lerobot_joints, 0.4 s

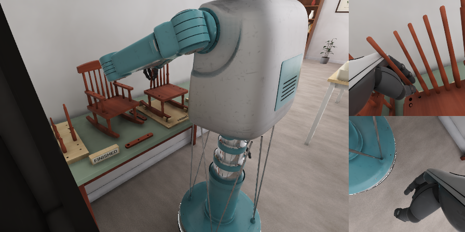R joints -13 22 -31 55 19 -32 15, 36 -299 458, -66 -6 -75, 74 7 -67, 24, tips 15 19 124, 16 74 126, 6 43 74. L joints 71 24 -86 111 13 -86 106, 529 33 932, 29 -23 -93, -94 -27 -23, 3, tips 15 -36 124, 24 -53 125, 7 -56 125. Torso joints 311. Base. Camera -308 646 1260, 63 -60 -49, -69 -73 0
{"right_j1.pos": -12.7, "right_j2.pos": 22.2, "right_j3.pos": -31.3, "right_j4.pos": 54.5, "right_j5.pos": 19.1, "right_j6.pos": -31.6, "right_j7.pos": 14.9, "right_grip.pos": 25, "right_thumb_x.pos": 15.2, "right_thumb_y.pos": 19.4, "right_thumb_z.pos": 124.2, "right_index_x.pos": 15.6, "right_index_y.pos": 74.1, "right_index_z.pos": 125.7, "right_middle_x.pos": 6.3, "right_middle_y.pos": 43.5, "right_middle_z.pos": 74.5, "left_j1.pos": 71.3, "left_j2.pos": 24.5, "left_j3.pos": -86.1, "left_j4.pos": 111.1, "left_j5.pos": 12.9, "left_j6.pos": -86.1, "left_j7.pos": 106.2, "left_grip.pos": 4, "left_thumb_x.pos": 15.3, "left_thumb_y.pos": -36.2, "left_thumb_z.pos": 124.0, "left_index_x.pos": 24.0, "left_index_y.pos": -53.2, "left_index_z.pos": 124.9, "left_middle_x.pos": 6.7, "left_middle_y.pos": -56.2, "left_middle_z.pos": 125.0, "t1.pos": 311.1, "forward.pos": 0.0, "left.pos": 0.0, "turn_left.pos": 0.0}

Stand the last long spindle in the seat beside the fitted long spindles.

{"right_j1.pos": -12.6, "right_j2.pos": 22.2, "right_j3.pos": -31.3, "right_j4.pos": 54.5, "right_j5.pos": 19.1, "right_j6.pos": -31.6, "right_j7.pos": 14.9, "right_grip.pos": 26, "right_thumb_x.pos": 15.0, "right_thumb_y.pos": 19.0, "right_thumb_z.pos": 125.0, "right_index_x.pos": 15.5, "right_index_y.pos": 74.3, "right_index_z.pos": 125.7, "right_middle_x.pos": 6.3, "right_middle_y.pos": 43.5, "right_middle_z.pos": 75.0, "left_j1.pos": 70.7, "left_j2.pos": 24.6, "left_j3.pos": -86.3, "left_j4.pos": 111.4, "left_j5.pos": 12.6, "left_j6.pos": -86.3, "left_j7.pos": 106.5, "left_grip.pos": 0, "left_thumb_x.pos": 14.3, "left_thumb_y.pos": -43.1, "left_thumb_z.pos": 122.0, "left_index_x.pos": 23.4, "left_index_y.pos": -51.9, "left_index_z.pos": 124.1, "left_middle_x.pos": 5.5, "left_middle_y.pos": -50.4, "left_middle_z.pos": 122.2, "t1.pos": 311.1, "forward.pos": 0.1, "left.pos": 0.0, "turn_left.pos": 0.0}
